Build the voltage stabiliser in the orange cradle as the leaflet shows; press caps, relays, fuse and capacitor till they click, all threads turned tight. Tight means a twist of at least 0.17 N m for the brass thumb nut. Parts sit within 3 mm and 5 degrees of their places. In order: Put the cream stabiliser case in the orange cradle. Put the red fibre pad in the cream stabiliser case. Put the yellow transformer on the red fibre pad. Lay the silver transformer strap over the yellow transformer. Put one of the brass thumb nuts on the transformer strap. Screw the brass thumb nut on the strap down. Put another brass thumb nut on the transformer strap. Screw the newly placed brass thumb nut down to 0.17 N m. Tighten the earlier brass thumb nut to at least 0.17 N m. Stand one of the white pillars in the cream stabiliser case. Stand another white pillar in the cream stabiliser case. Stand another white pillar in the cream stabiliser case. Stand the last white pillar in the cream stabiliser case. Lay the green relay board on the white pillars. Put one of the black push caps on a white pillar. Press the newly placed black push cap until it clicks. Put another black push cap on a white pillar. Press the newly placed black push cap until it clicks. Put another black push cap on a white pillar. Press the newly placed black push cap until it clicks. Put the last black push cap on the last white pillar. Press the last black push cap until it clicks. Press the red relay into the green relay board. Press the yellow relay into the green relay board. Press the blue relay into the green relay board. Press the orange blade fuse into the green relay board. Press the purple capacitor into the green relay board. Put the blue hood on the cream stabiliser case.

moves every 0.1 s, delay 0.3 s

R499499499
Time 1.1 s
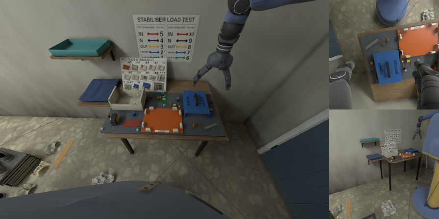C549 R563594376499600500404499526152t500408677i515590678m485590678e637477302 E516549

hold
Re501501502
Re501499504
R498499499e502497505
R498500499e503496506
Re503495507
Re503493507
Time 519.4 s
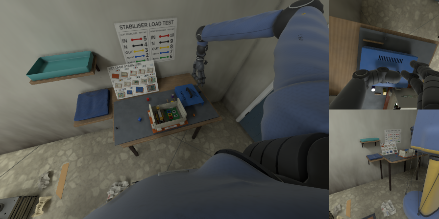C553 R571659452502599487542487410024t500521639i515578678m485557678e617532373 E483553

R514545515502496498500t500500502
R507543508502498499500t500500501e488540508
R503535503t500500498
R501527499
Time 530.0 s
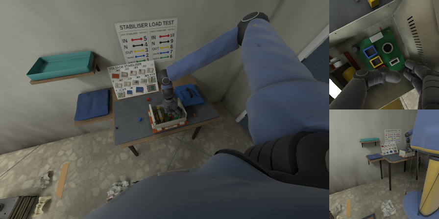C553 R514687375515599496596484475021t500522640i515565678m485566678e589543386 E483553

R500498499
hold
hold
hold
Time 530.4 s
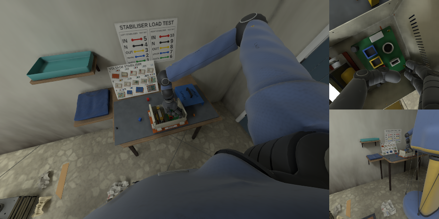C553 R514688375516599496596484475023t500522640i515567678m485567678e588544386 E483553

hold
hold
R499496498
R499493498
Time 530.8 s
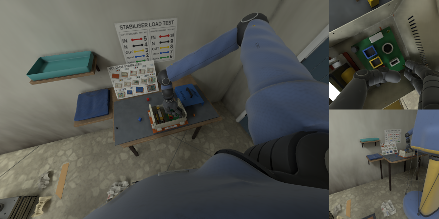C553 R514687375515599496596484475021t500522640i515566678m485566678e589544386 E483553

R499492498
R499492498
hold
hold
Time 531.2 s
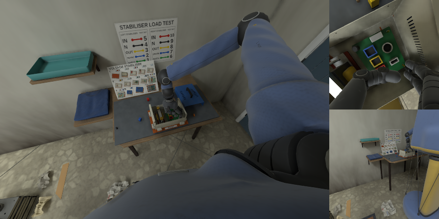C553 R514686375515599497596484475021t500522640i515566678m485566678e590543386 E483553

R500499499
hold
hold
hold
hold
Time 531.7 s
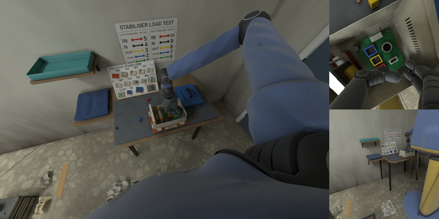C553 R514685375515599496596484475021t500522640i515566678m485566678e590542386 E483553

hold
R498499499
R497501500500499501500
R496502500
R497502500500500501500
R497502500
hold
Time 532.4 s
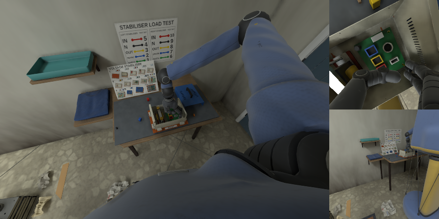C553 R513685375514599496596485476021t500522640i515566678m485566678e590542386 E483553

R499501499
hold
R500501498
R500501499
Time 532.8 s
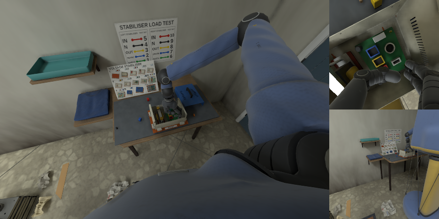C553 R512686375514599496596486476021t500522640i515566678m485566678e590543386 E483553

R500502499
R499503499
R499498499
hold
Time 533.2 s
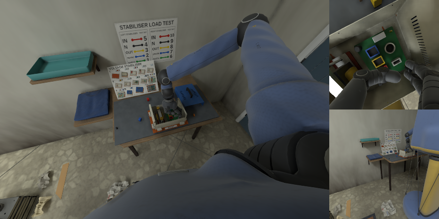C553 R513687376514599496596486476021t500522640i515566678m485566678e590544386 E483553

hold
hold
hold
hold
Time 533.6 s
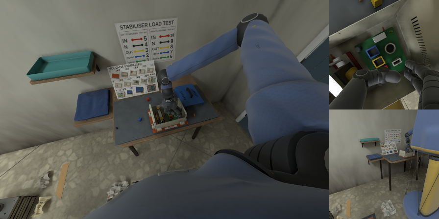C553 R513687376514599496596485476021t500522640i515566678m485566678e589544386 E483553

hold
hold
R500500498
hold
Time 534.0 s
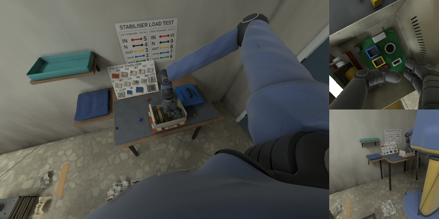C553 R513687376514599496596486476021t500522640i515566678m485566678e590544386 E483553

R500500499
R499500499
hold
R500498498500500501500
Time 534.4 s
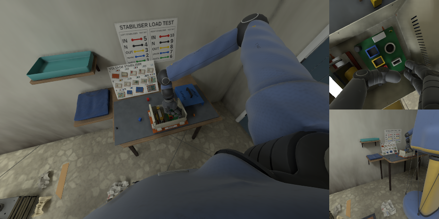C553 R513687375514599496596485476021t500522640i515565678m485566678e590544386 E483553

R500498498
R499498499
R498497500
hold
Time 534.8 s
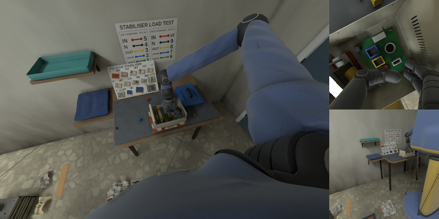C553 R513687375514599496596486476021t500522640i515565678m485566678e590544386 E483553

R499499499
R500500499
R500500499
hold
